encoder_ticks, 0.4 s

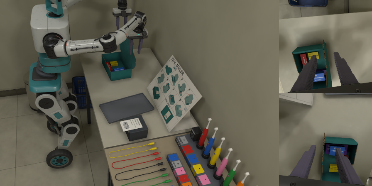R joints 102 18 -88 63 102 -98 -48, 557 -101 1043, -3 8 -100, -100 -7 2, 49. L joints 106 37 -93 81 105 -96 -37, 524 197 1045, -1 -8 -100, 99 13 -2, 43. Torso joints 359. Base. Camera 138 -1569 1997, 24 72 -65, 97 -24 9
3209,2254,1043,2764,3210,934,1503,49,3254,2468,990,2966,3247,961,1622,43,359,0,0,2048

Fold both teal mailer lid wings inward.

3208,2244,1047,2739,3206,931,1452,46,3254,2469,990,2966,3247,961,1621,43,359,0,0,2048
